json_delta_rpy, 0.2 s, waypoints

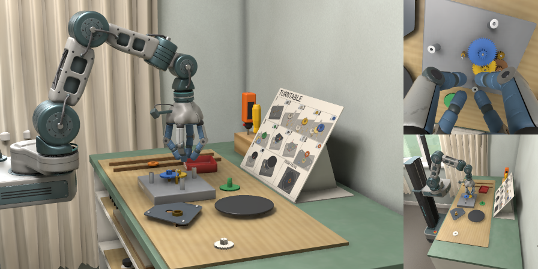R 483 -135 121, 1 -1 -100, 54 84 0, 25, tips 0 -22 158, 22 0 157, 0 22 158, -22 0 158. Base. Camera -41 -1891 578, 30 93 -21, 95 -32 -2

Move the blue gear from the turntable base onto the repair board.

{"arm": {"position": {"x": -37.9, "y": 8.0, "z": 5.5}, "rotation": {"roll": 0.2, "pitch": 0.6, "yaw": 0.1}, "thumb": {"thumb_x": 0.0, "thumb_y": -0.1, "thumb_z": 0.0}, "index": {"index_x": 0.1, "index_y": 0.0, "index_z": 0.0}, "middle": {"middle_x": 0.0, "middle_y": -0.2, "middle_z": -0.1}, "ring": {"ring_x": 0.1, "ring_y": 0.0, "ring_z": 0.0}}, "base": {"forward": 0.2, "left": 0.0, "turn_left": 0.0}}
